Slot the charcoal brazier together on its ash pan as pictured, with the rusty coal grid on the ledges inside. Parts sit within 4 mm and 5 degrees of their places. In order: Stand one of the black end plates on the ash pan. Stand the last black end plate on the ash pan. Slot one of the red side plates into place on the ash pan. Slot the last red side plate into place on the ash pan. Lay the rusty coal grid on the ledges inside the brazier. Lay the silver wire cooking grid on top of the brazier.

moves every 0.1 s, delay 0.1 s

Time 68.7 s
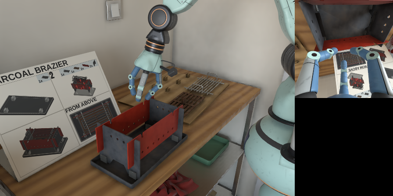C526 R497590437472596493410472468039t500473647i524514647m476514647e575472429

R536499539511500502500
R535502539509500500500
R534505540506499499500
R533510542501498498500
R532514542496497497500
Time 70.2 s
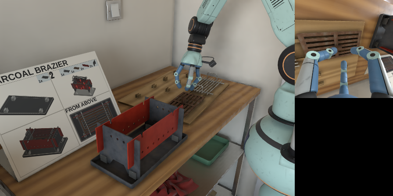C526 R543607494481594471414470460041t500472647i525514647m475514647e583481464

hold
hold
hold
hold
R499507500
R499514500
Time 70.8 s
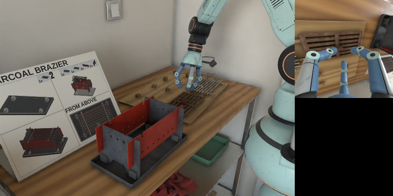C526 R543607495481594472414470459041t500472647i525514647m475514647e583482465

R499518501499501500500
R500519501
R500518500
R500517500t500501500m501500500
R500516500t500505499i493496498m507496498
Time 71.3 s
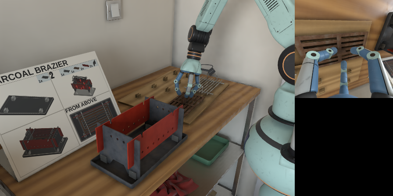C526 R543617495481594471413470461041t500472647i525514647m475514647e580487470

R500514500t500503500i497499500m503499500
R500508500t500507498i491495497m509495497
Rt500500501i500500501m500499500
Ri502501501m498501501
Rt500501502i499499502m501499502
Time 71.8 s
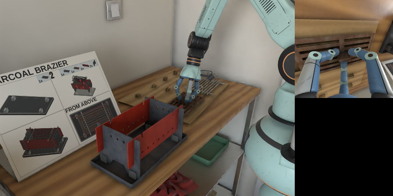C526 R543622495481594471413470461026t500478645i518511645m482510645e578490473

Rt500503501i497498501
Rm504498500
Rt500504500i495497499m505497499
Rt500504501i495497500m505497500
Rt500504501i495497500m505497500
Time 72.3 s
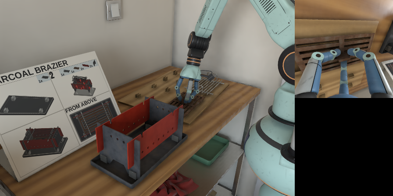C526 R543622495481594471413470461022t500482646i517510647m483509647e578490473

Rt500505500i496498500m500501500
Rt500506500i495497500
Rt500506499i495497499m499500499
Rt500505500i495497500
Rt500505500i495497500
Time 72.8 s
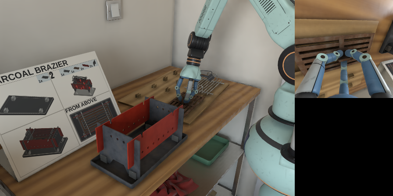C526 R543622495481594471413470461010t500490647i510506647m484509647e578490473

Rt500505500i496498500
Rt500504498i495497497m506497498
Rt500510493i486492490m515492492
Rt500516488i479488483m522488486
Rt500517489i479488483m522487486
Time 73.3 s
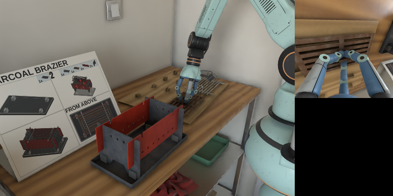C526 R543623495481594471413470461004t500493646i506503646m486508646e578490473

Rm521488486
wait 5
R500498500
hold
hold
R500490500t500519488i476486480m525486483
R500482500t500521486i474485477m528485480
R501478500t500522484i473484475m529484478
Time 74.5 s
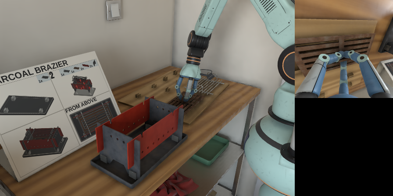C526 R542620495481594471413470461002t500494646i505503646m486507646e578489472

R501477501
R500485501
R500494500t500522485
hold
hold
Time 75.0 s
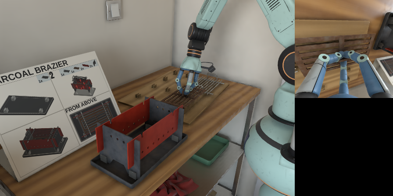C526 R542613495481594471413470461002t500494645i505503645m486507645e581485468

hold
hold
R501499500
hold
R500499500
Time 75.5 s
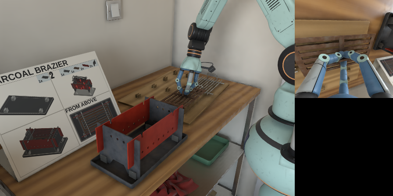C526 R543614495481594471413470461002t500494645i505503645m486507645e581485468

hold
hold
hold
R498492495
R495484490
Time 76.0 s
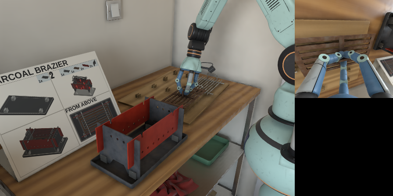C526 R542613495481594471413470461002t500494645i505503645m486507645e581485468

R490473482501500500500
R486465476
R482461471
R481461468500501501500
R480465464
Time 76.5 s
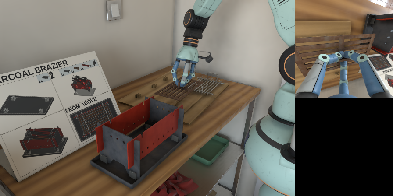C526 R535597482481594472413471460002t500494645i505503645m486507645e583476455

R479469461
R477478457500501500500
R477488455
R476494453500501501500
R476496453
